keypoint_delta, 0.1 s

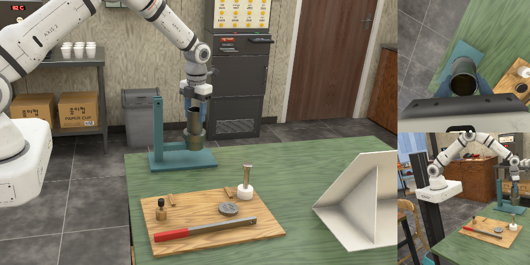R 3 488 1220, 0 100 0, 75 0 -66, 55. Base. Camera 1465, 1 41 91, 100 -3 0

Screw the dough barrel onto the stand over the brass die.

R501500499487501510511501491
